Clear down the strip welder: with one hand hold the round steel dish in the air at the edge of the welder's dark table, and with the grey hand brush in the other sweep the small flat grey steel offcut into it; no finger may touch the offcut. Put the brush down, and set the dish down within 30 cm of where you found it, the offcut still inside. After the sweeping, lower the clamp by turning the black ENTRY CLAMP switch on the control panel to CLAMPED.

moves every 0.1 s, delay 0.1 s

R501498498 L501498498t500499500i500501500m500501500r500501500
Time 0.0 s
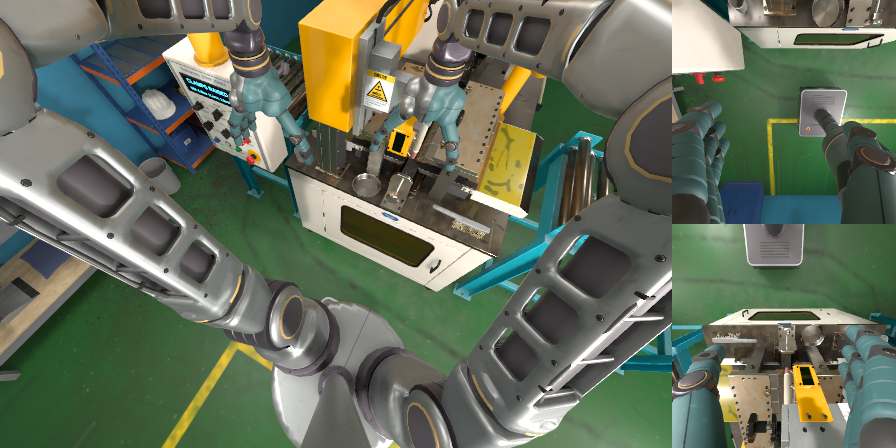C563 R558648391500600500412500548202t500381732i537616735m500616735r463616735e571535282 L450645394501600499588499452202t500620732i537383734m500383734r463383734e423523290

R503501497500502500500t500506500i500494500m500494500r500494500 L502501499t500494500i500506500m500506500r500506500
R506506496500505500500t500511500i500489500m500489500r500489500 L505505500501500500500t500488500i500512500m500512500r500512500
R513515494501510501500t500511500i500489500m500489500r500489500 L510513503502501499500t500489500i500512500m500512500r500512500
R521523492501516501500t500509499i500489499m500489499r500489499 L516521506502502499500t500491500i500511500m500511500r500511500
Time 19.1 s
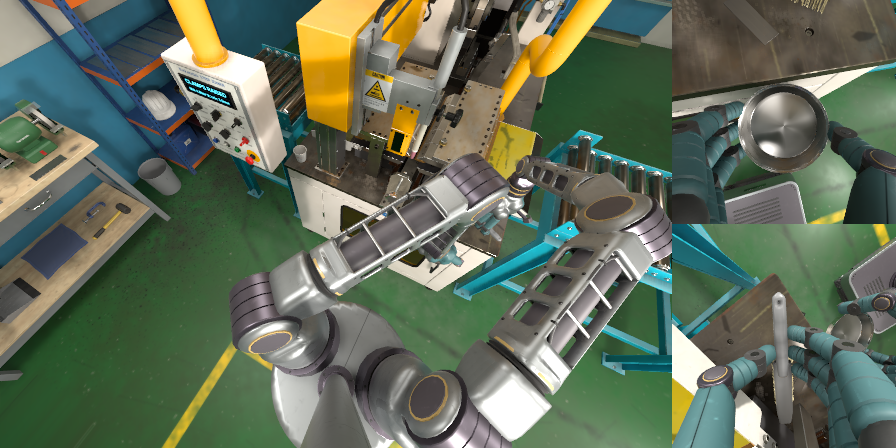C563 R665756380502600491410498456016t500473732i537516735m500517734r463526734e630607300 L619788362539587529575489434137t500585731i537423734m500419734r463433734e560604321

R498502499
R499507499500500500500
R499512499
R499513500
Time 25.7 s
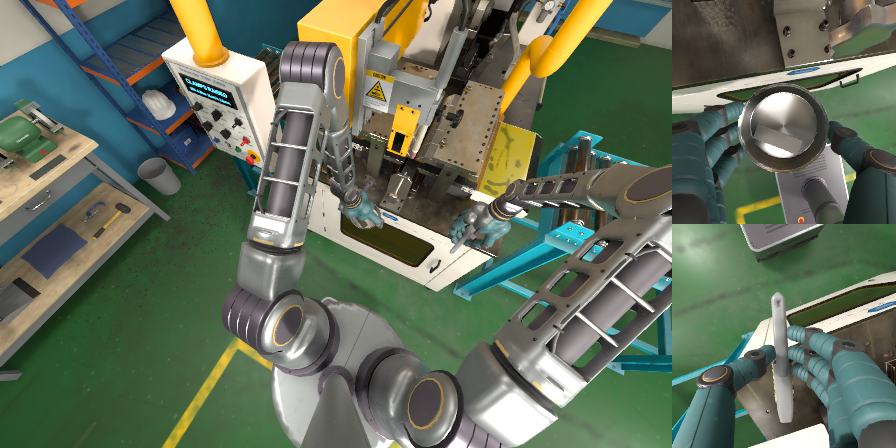C563 R636753362492600502439493579016t500473732i537516734m500517734r463526734e621578294 L528767400531593519576488436137t500585731i537423734m500419734r463433734e484577369

R494500521501528500500 L481488549499499502500
R497501524500529499500 L497489552500499502500
R498501528501529499500 L513491552501499502500
R501501532501529499500 L521492551502499502500
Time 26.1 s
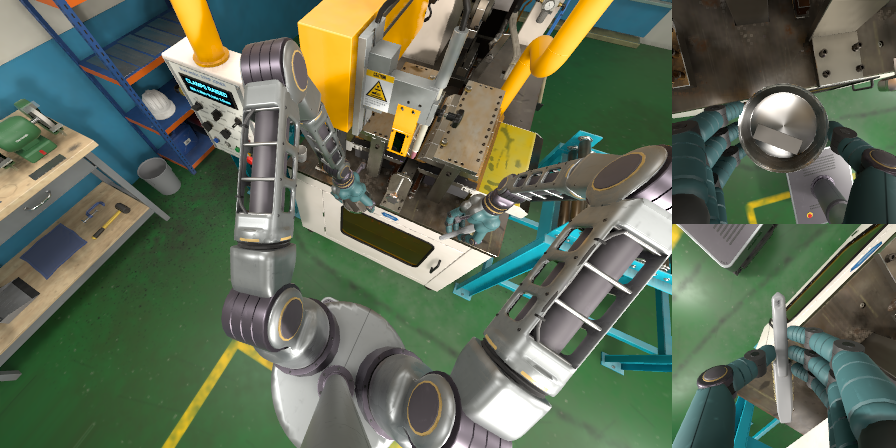C563 R634754372493600506478493597016t500473732i537516734m500517734r463526734e614579301 L523763420528594517576489436137t500585731i537423734m500419734r463433734e466578373

R503502533500529499500 L523495547502499503500
R502501535500528499500 L523498543503499503500
R502502535501528499500 L521503537504500503500
R502502534501527498500 L518507531505500503500e531522506
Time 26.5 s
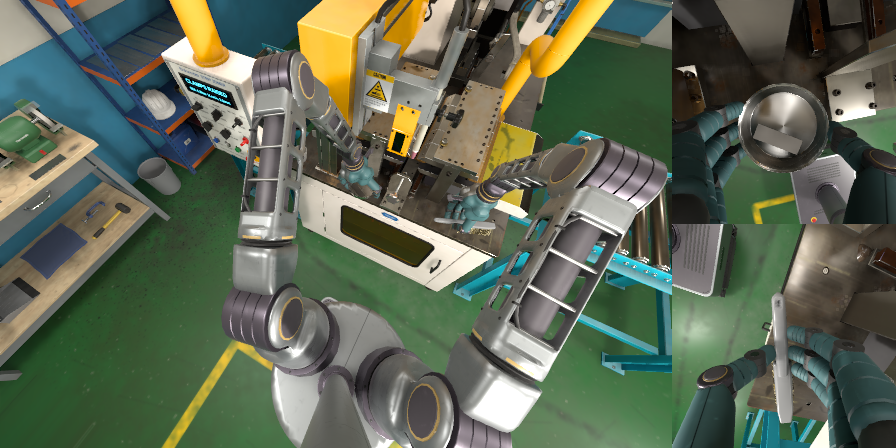C563 R635756386496600507520494598016t500473732i537516734m500517734r463526734e605585311 L531763440523596518577493437137t500585731i537423734m500419734r463433734e468585376

R503505527501523498500 L514510521505500503500e529521505
R501509518501516498500 L510512511504500502500
R501513508501508498500 L507512503504500501500
R501512501 L504511499503499501500
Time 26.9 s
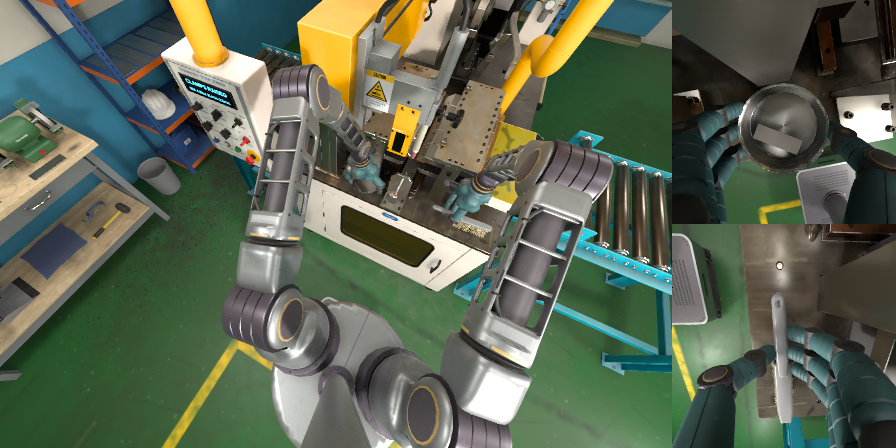C563 R636760397498600507549494587016t500473732i537516734m500517734r463526734e598593319 L536768448519596521577498436137t500585732i537423734m500419734r463433734e476593378

R501507498 L503506497
R500502497 L502501497
hold
hold
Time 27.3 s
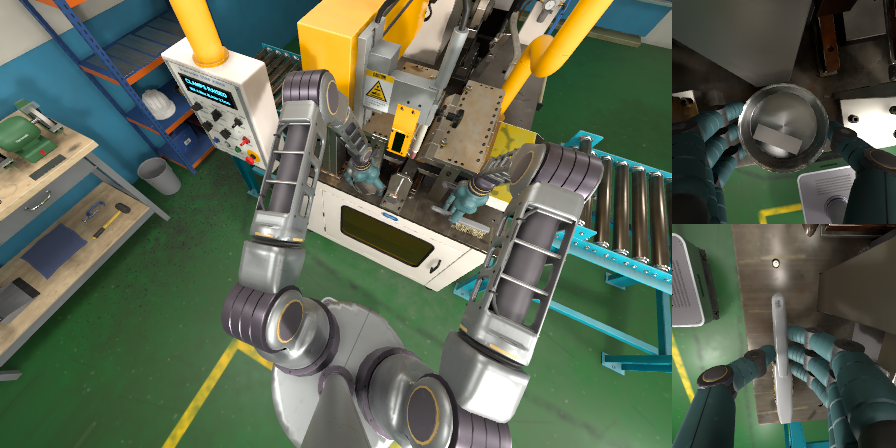C563 R636763398499600508549493587016t500473732i537516734m500517734r463526734e597596321 L536772449519596523578500437137t500585732i537423734m500419734r463433734e481596378

L500497499
R500498499500500500500
hold
L502497499
hold
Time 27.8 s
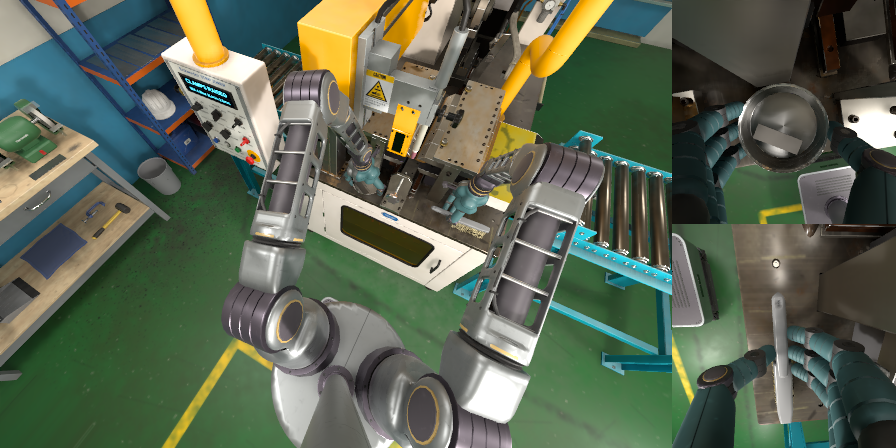C563 R636763398499600509549493587016t500473732i537516734m500517734r463526734e598596321 L536772449518596523578500437137t500585732i537423734m500419734r463433734e482595378

hold
hold
R500499499500501499500t500514495i500493497m500491497r500491497 L500498498t500481501i500511500m500511501r500510500
R499499499t500505498i500498499m500497499r500497499 L499498497t500493501i500504500m500504500r500503500
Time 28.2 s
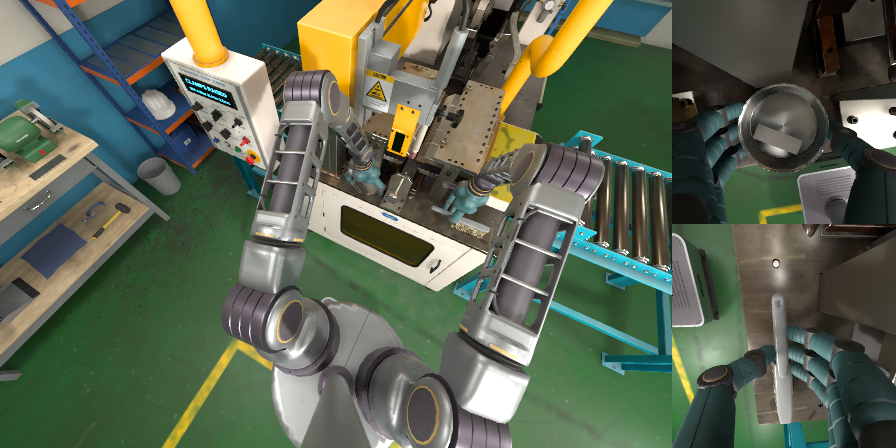C563 R636763398499600509549493587016t500473732i537516734m500517734r463526734e598596321 L537772449518596523578500437137t500585732i537423734m500419734r463433734e482596378

Rt500499500i500501500m500501500r500501500 Lt500501500i500499500m500499500r500499500
R498498499t500499500i500501500m500501500 L499498497t500501500i500499500m500499500r500499500
Rt500498500i500502500m500502500r500502500 Lt500501500i500498500m500498500r500498500
Rt500498500i500502500m500502500r500502500 L499498497t500501500i500498500m500498500r500498500
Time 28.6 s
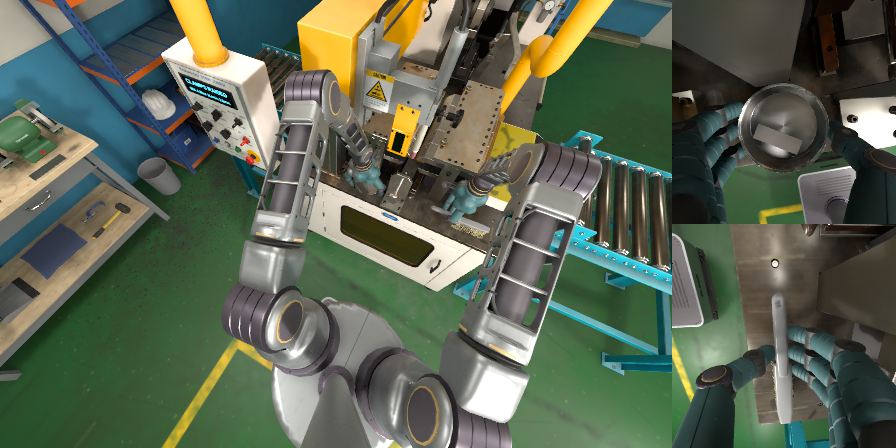C563 R636763398500600509550492586020t500471732i537517734m500519735r463527734e597596321 L537772448518596523577500437141t500587731i537421734m500418734r463431734e483595378

R499499499t500494500i500507500m500508500r500506500 Lt500504500i500494500m500494500r500492500
R498499499t500489500i500517500m500516500r500511500 Lt500509500i500489500m500490500r500481500
R498498500t500489500i500518500m500516500r500512500 L499498498t500514500i500486500m500486500r500476500
R499497500t500494500r500507500 L499498497t500512500i500488500m500488500r500481500
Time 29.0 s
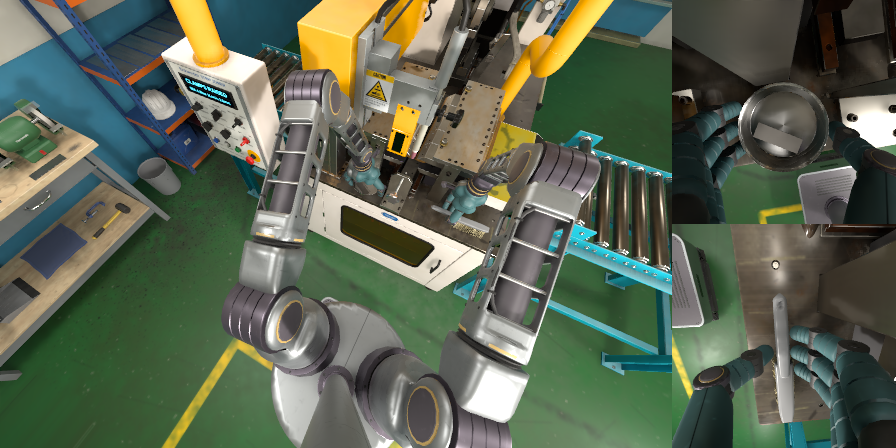C563 R635763398500600508550493587033t500465732i537525734m500527735r463534734e596596321 L537772448518596523578500437151t500591732i537415735m500412734r463422735e483595378

R500492499r500501500 L500495498t500506500m500494500
R500486498r500497500 L501490498t500503500m500501500
R498475496 L501481498m500502500
R495467490 L499474497t500499500
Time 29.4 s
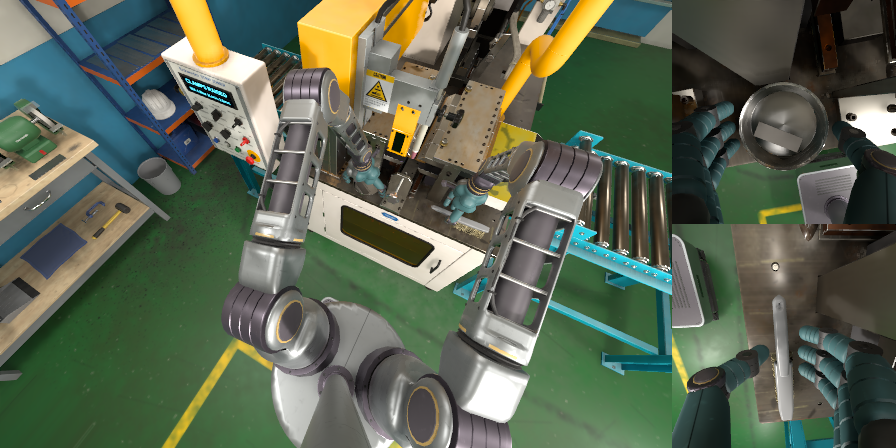C563 R635761398500600509550492586050t500459732i537538734m500537735r463539735e596594321 L536770448519596523578500437171t500601732i537404735m500402734r463404735e482594377

R488466476 L496468495
R480472461 L492468490
R475478452 L485472481
R475480450 L480477474
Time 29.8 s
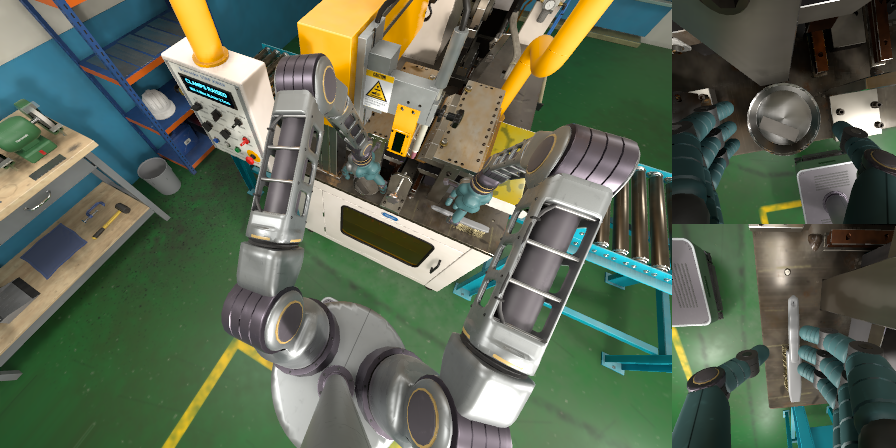C563 R630749390501600510549491586050t500459732i537538734m500538735r463538735e593579314 L535759446519595523578500437169t500600732i537404735m500403734r463404735e479584374

R477483455 L479483474
R481486462 L482487478
R486491474 L488492485
R492495484 L493495491
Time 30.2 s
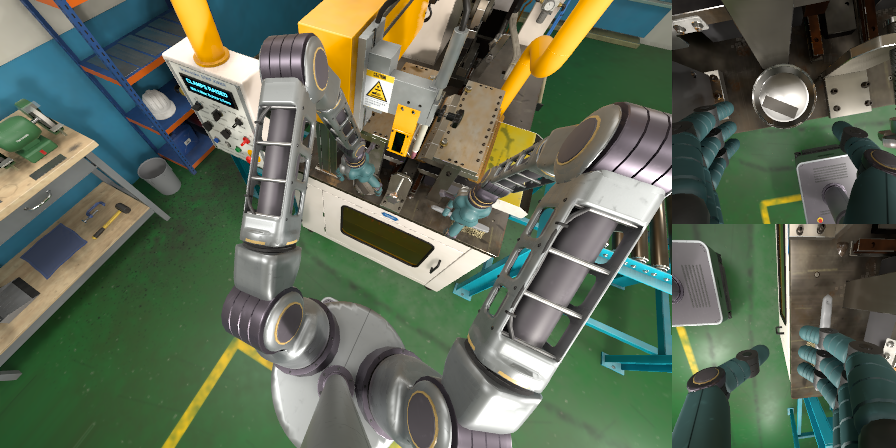C563 R621742372501599511550490586050t500459732i537538734m500538735r463537734e590563306 L527751437519595524578500437169t500600732i537404735m500403734r463404735e476573369

R497497493
hold
L500499498
R500499498 L500498498
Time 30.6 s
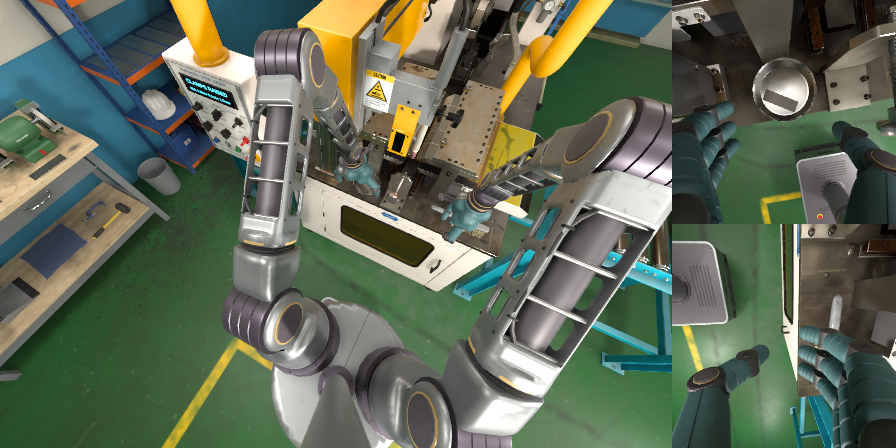C563 R618741368501600509550492586050t500459732i537538734m500538735r463537734e589561304 L525750435519595523578500437169t500600732i537404735m500403734r463404735e475571368

hold
hold
R501499498
hold
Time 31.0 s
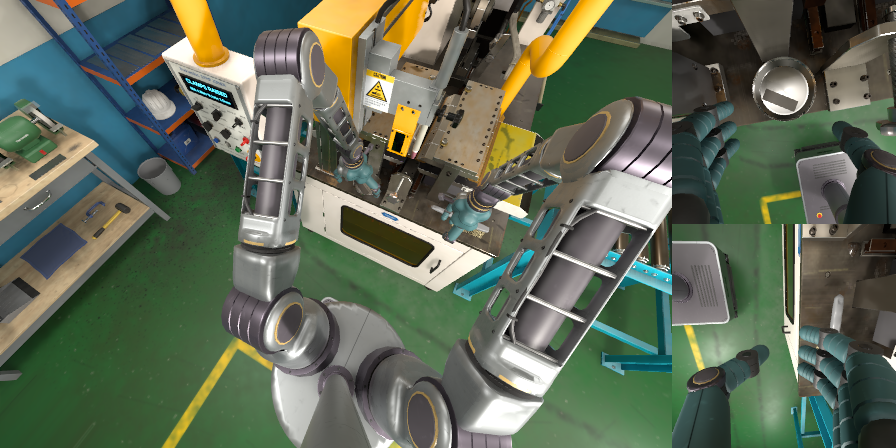C563 R618741368500600509550493586050t500459732i537538734m500538735r463537734e589561304 L525750434519596523578500437169t500600732i537404735m500403734r463404735e475571368

hold
hold
L495498496501500500500t500497500i500503500m500503500r500502500
L488498492502500499500t500491500i500508500m500509500r500508500
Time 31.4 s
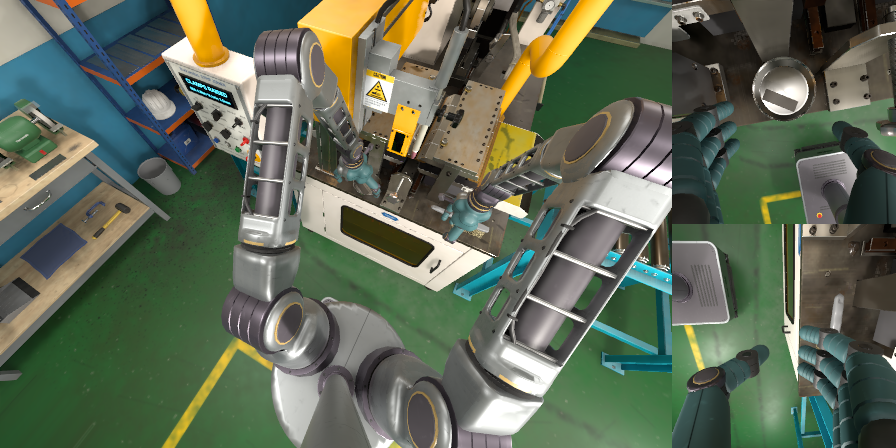C563 R619741368500600508550493586050t500459732i537538734m500538735r463537734e590561304 L525750434519596523578500437169t500600732i537404735m500403734r463404735e475571368

L477498486502499497500t500488500i500512500m500512500r500511500
R500498498 L465497480503498495500t500490500i500512500m500513500r500512500
L452497474504497494500t500493500i500512500m500513500r500512500
R500498499500500500500 L443498469505496493500t500495500i500512500m500513500r500512500e465491496
